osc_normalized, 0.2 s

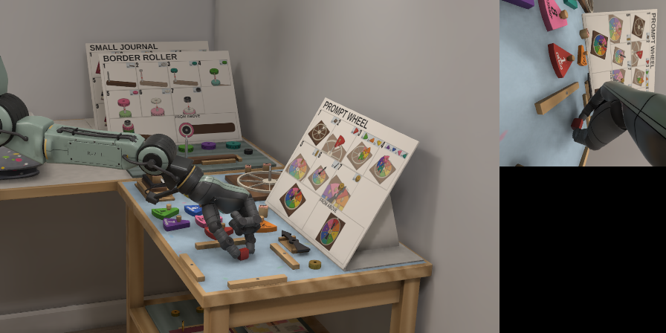R 663 -264 25, 26 -60 -75, 92 40 0, 9, tips 20 35 149, 21 75 150, 8 52 90, -13 49 79. Base. Camera 226 -1812 690, 27 92 -29, 96 -27 4

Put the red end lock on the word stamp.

[0.000, 0.006, 0.056, 0.000, 0.000, 0.000, 1.00, 0.006, 0.087, -0.017, 0.016, -0.085, -0.024, 0.000, 0.000, -0.026, 0.000, 0.000, -0.026, 0.000, 0.000, 0.000]
